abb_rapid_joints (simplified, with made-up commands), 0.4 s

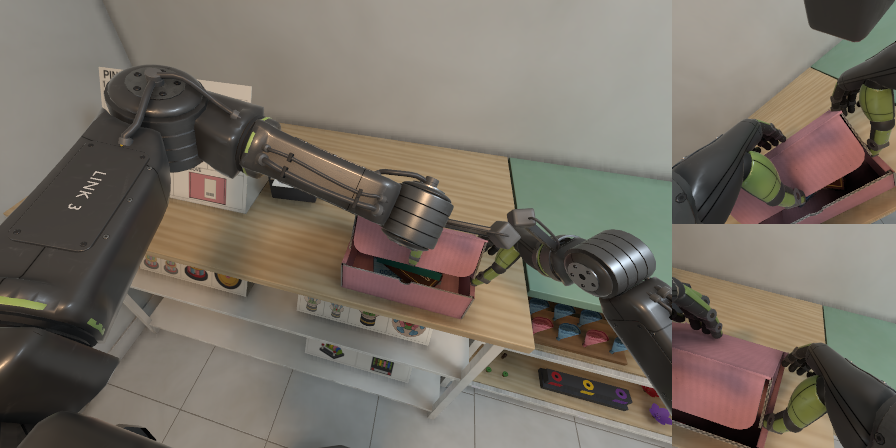R joints 34 39 -34 113 40 -74 59, 507 -141 94, 2 43 -90, 99 -10 -2, 75, tips 16 2 125, 21 92 125, 4 91 125, -12 92 121, -27 90 109. L joints 98 16 -106 109 46 -79 102, 489 -19 144, 14 -2 -99, -99 3 -15, 78, tips 16 -2 125, 21 -93 126, 4 -96 125, -12 -95 122, -27 -91 108. Torso joints 423. Base. Head 16 47. Camera 98 20 571, 66 19 -73, 27 -96 0
T_ROB_R: MoveAbsJ [33.5,38.6,-34.1,113.4,39.7,-74.1,59.1], v10, fine, tool0;
T_ROB_R: g_MoveTo 74.8;
T_ROB_R: Set_thumb [15.6,1.7,124.5];
T_ROB_R: Set_index [21.2,91.7,125.4];
T_ROB_R: Set_middle [4.1,91.2,125.2];
T_ROB_R: Set_ring [-12.2,92.4,121.4];
T_ROB_R: Set_little [-26.6,90.0,108.8];
T_ROB_L: MoveAbsJ [98.2,15.8,-106.1,109.5,46.4,-78.6,102.2], v10, fine, tool0;
T_ROB_L: g_MoveTo 77.7;
T_ROB_L: Set_thumb [15.5,-1.9,125.2];
T_ROB_L: Set_index [21.0,-93.4,125.8];
T_ROB_L: Set_middle [3.9,-95.7,125.2];
T_ROB_L: Set_ring [-12.0,-95.3,121.8];
T_ROB_L: Set_little [-26.9,-91.4,108.4];
Set_torso [422.5];
Set_base [0.0,0.0,0.0];
Set_head [16.0,47.0];

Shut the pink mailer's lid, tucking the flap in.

T_ROB_R: MoveAbsJ [32.8,38.5,-34.4,113.6,38.3,-73.3,59.3], v10, fine, tool0;
T_ROB_R: g_MoveTo 72.0;
T_ROB_R: Set_thumb [12.3,4.4,124.8];
T_ROB_R: Set_index [21.2,91.4,125.1];
T_ROB_R: Set_middle [4.1,91.3,125.1];
T_ROB_R: Set_ring [-12.3,92.3,121.3];
T_ROB_R: Set_little [-27.6,94.2,107.0];
T_ROB_L: MoveAbsJ [94.7,14.1,-112.9,115.0,28.8,-84.1,114.4], v80, fine, tool0;
T_ROB_L: g_MoveTo 60.1;
T_ROB_L: Set_thumb [15.4,-6.9,125.1];
T_ROB_L: Set_index [21.0,-89.7,125.7];
T_ROB_L: Set_middle [3.9,-91.9,125.2];
T_ROB_L: Set_ring [-12.0,-95.6,121.8];
T_ROB_L: Set_little [-27.5,-91.0,108.5];
Set_torso [421.0];
Set_base [-0.1,-0.1,0.0];
Set_head [15.9,47.0];
